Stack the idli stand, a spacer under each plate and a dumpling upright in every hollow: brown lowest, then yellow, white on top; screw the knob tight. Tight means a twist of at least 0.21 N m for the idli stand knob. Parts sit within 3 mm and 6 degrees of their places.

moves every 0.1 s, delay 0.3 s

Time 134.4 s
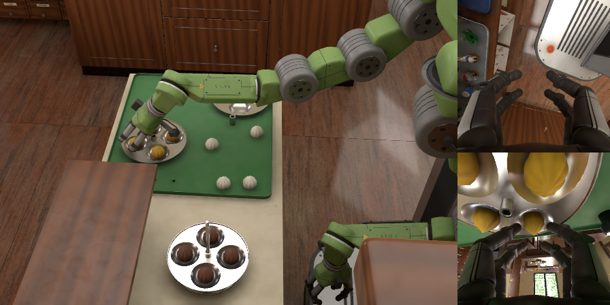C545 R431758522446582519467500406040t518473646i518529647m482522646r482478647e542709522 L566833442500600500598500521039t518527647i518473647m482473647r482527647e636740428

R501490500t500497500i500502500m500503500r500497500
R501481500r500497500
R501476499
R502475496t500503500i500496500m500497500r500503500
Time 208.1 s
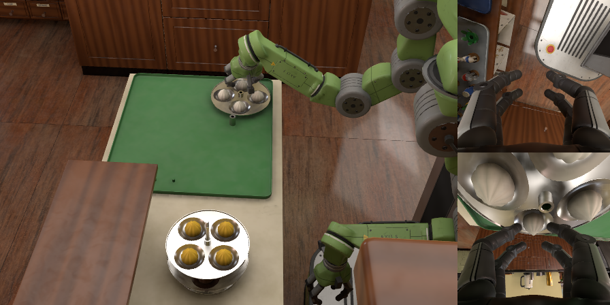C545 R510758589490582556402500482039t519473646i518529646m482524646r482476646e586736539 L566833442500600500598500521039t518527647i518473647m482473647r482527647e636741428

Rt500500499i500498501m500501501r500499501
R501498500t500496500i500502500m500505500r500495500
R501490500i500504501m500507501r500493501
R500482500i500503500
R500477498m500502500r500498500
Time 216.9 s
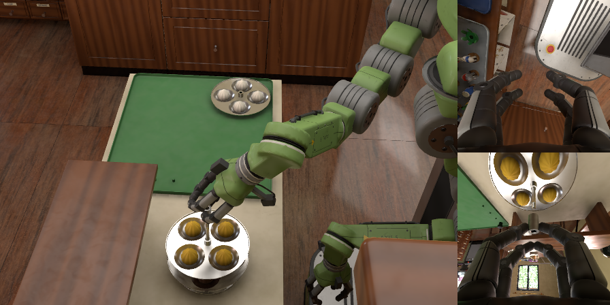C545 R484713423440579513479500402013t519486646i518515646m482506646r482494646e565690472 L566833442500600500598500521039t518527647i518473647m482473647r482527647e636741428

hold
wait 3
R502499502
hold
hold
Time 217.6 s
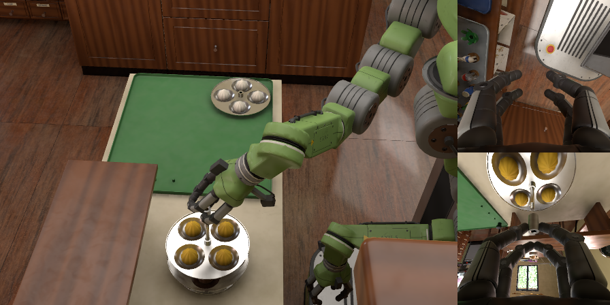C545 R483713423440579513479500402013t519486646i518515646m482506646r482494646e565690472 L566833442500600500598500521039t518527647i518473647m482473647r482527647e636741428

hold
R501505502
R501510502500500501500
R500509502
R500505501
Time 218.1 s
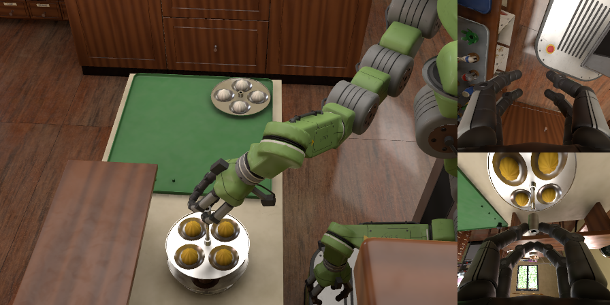C545 R484713423440579512479500402013t519486646i518515646m482506646r482494646e565690473 L566833442500600500598500521039t518527647i518473647m482473647r482527647e636741428

R501502500
R502500500
R503500500
R503499501
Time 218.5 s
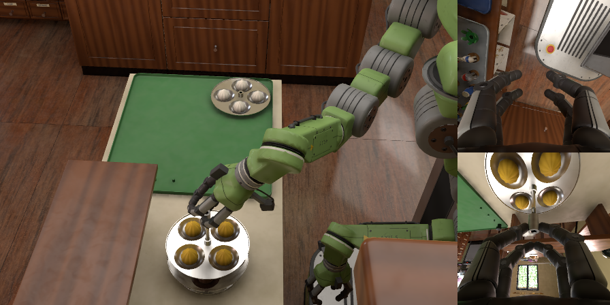C545 R483717423439579513479500402013t519486646i518515646m482506646r482494646e566693473 L566833442500600500598500521039t518527647i518473647m482473647r482527647e636741428

R502499503
hold
R500500502
R500502500
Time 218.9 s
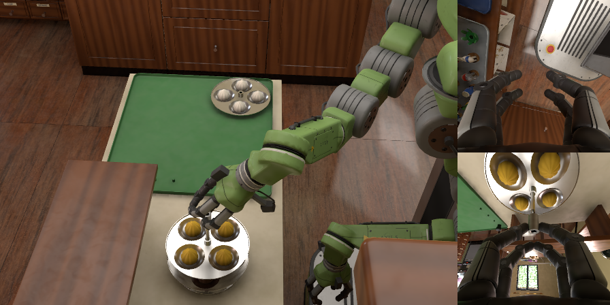C545 R484717423440579513479500402013t519486646i518515646m482506646r482494646e566694473 L566833442500600500598500521039t518527647i518473647m482473647r482527647e636741428

hold
hold
hold
R502506501
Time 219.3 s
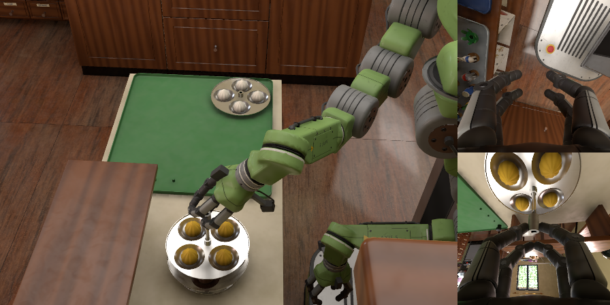C545 R483718423440579513479500402013t519486646i518515646m482506646r482494646e566694473 L566833442500600500598500521039t518527647i518473647m482473647r482527647e636741428

R502514501
R501520501
R501522501
R501520501
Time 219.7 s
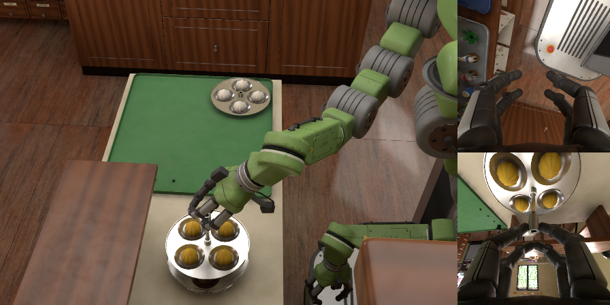C545 R484721423440579513479500402013t519486646i518515646m482506646r482494646e566696474 L566833442500600500598500521039t518527647i518473647m482473647r482527647e636741428

R501513501
R501509501
R501506501t500504499i500491497m500494498r500506498
R501503501t500501500i500497499m500498499r500502499
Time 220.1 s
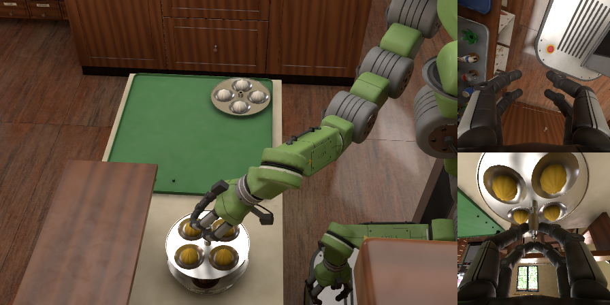C545 R484729423440579513479500402013t519486646i518515646m482506646r482494646e567699474 L566833442500600500598500521039t518527647i518473647m482473647r482527647e636741428

Rt500499500i500501500m500501500r500499500
Ri500502500m500501500r500499500
Rt500498500i500502500m500502500r500498500
Rt500498500i500502500m500502500r500498500
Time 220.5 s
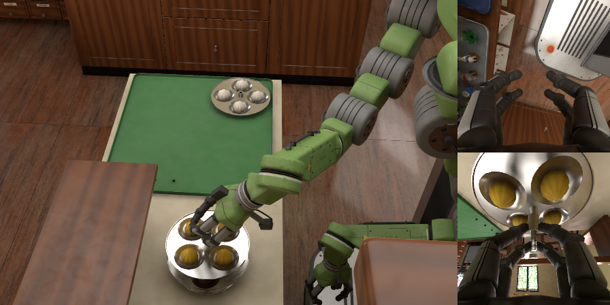C545 R483732423439579513479500402014t519485647i518515647m482507646r482493646e567701475 L566833442500600500598500521039t518527647i518473647m482473647r482527647e636741428

Rt500494500i500505500m500507500r500493500
Ri500505500m500512500r500488500
Rt500497500i500503500
Rr500492500
hold
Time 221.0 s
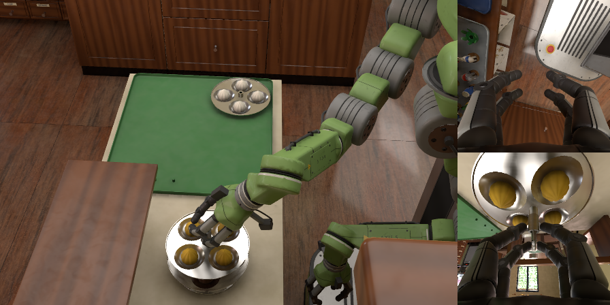C545 R483732423440579513479500402025t519480647i518520647m482513646r482487646e567701475 L566833442500600500598500521039t518527647i518473647m482473647r482527647e636741428

hold
R502488501t500498500i500502500m500503501r500497501
R502476501t499500500i500499500m500501501r500500501
R501464501t500501500i500499500
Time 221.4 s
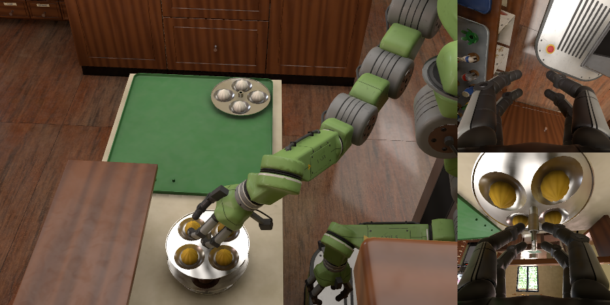C545 R483732423440579513479500402026t519479647i518521647m482520646r482479646e567701475 L566833442500600500598500521039t518527647i518473647m482473647r482527647e636741428

R501458504t500501500i500499500r500501500
R503462518500503500500e499484504 Le500500500
R506474535501507500500
R508488547501508500500
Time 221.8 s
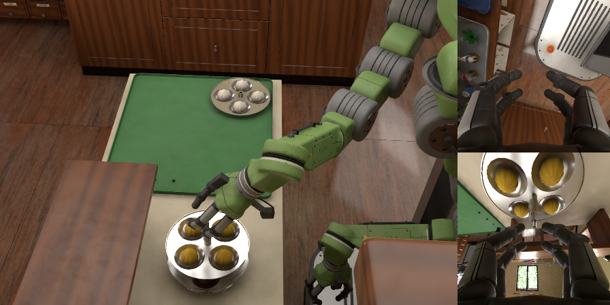C545 R484718423439579512480499402026t518479647i518521647m482521647r482479647e566694474 L566833442500600500598500521039t518527647i518473647m482473647r482527647e636741428

R509500553500508500500
R509507555501508499500
R509510555501507499500
R508512553501511500500
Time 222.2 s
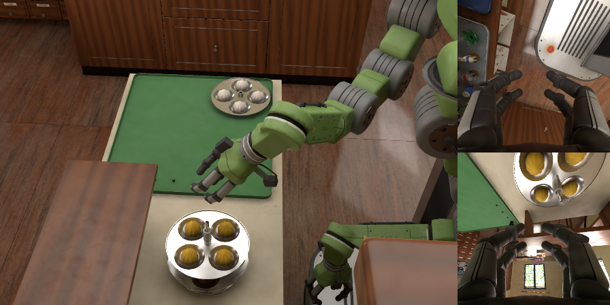C545 R486711439440578517471499404026t518479647i518521647m482521647r482479647e567696479 L566833442500600500598500521039t518527647i518473647m482473647r482527647e636741428

R508513554501516500500
R508514553501516499500
R508515554501515499500
R508515554501514499500
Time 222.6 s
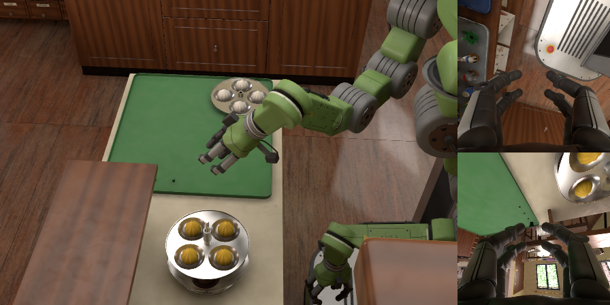C545 R490716463443578525459499409026t518479647i518521647m482521647r482479647e571707492 L566833442500600500598500521039t518527647i518473647m482473647r482527647e636741428

R508515554501512500500
R508515554501512500500
R509515554501512499500e511511525
R509515553501511499500e511511525
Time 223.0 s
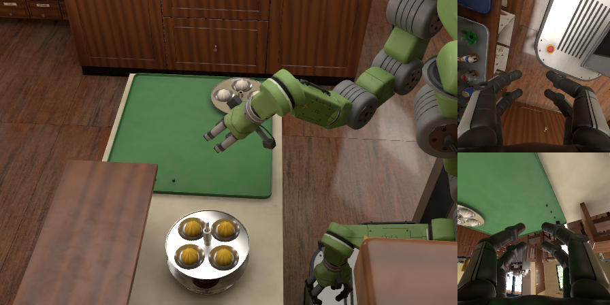C545 R493722486450579536441499419026t518479647i518521647m482521647r482479647e575714502 L566833442500600500598500521039t518527647i518473647m482473647r482527647e636741428

R508515553501511500500e511512523
R508516554501512500500e511512522
R508515554501512500500
R508515553500511500500
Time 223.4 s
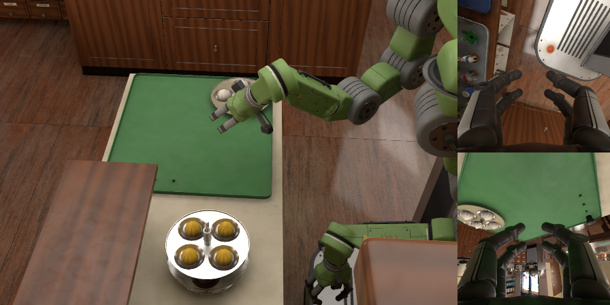C545 R498729512457579544427499431026t518479647i518521647m482521647r482479647e581721516 L567833442500600500598500521039t518527647i518473647m482473647r482527647e636741428

R508515552500511500500
R508515552501511500500
R508514553501511500500
R508514553501511500500
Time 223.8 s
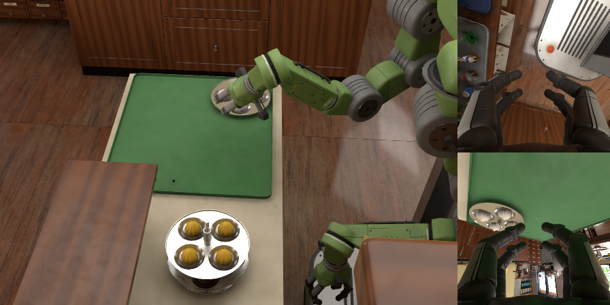C545 R501735533464579550418499443026t518479647i518521647m482521647r482479647e584725523 L566833442500600500598500521039t518527647i518473647m482473647r482527647e636741428

R508514552501511500500
R508514549500511500500
R507512545500509500500
R505508533501506500500
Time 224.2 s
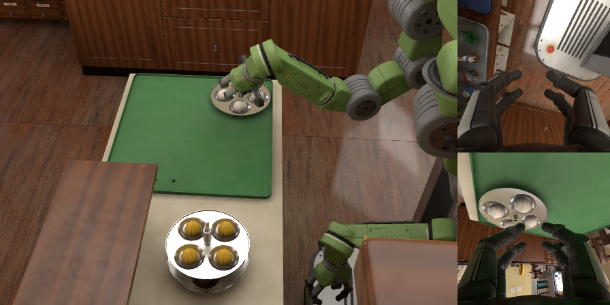C545 R505741556473579556410499457026t518479647i518521647m482521647r482479647e587730530 L567833442500600500598500521039t518527647i518473647m482473647r482527647e636741428

R504505519501504500500
R503502510501503500500
R501501506
R501500504500501500500
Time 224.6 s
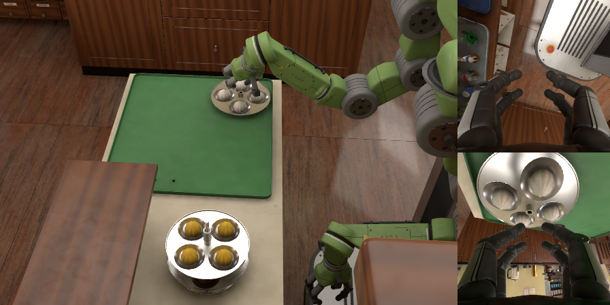C545 R507746573480579558405500468026t518479647i518521647m482521647r482479647e588733534 L566833442500600500598500521039t518527647i518473647m482473647r482527647e636741428

R501500502
hold
hold
hold
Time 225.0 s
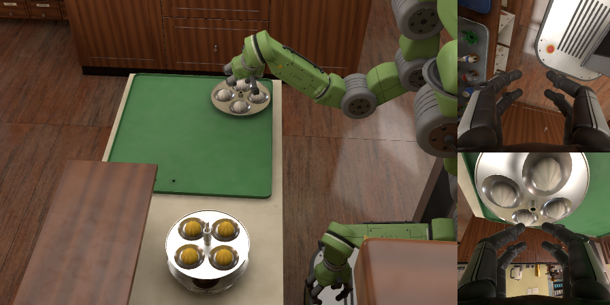C545 R508747576482579559404500471026t518479647i518521647m482521647r482479647e587733535 L566833442500600500598500521039t518527647i518473647m482473647r482527647e636741428

hold
hold
R501500499
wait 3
R501506500
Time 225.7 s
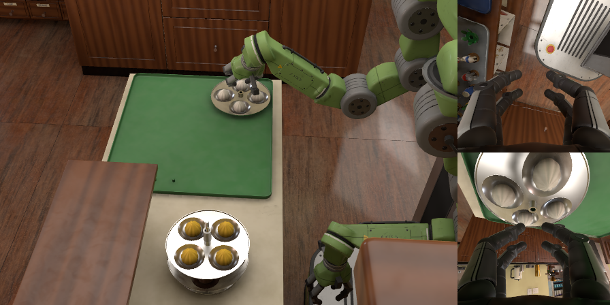C545 R508747576482579559404500471026t518479647i518521647m482521647r482479647e587733535 L566833442500600500598500521039t518527647i518473647m482473647r482527647e636741428

R501512500
R501515499
R501514499
R501514500
R501511500
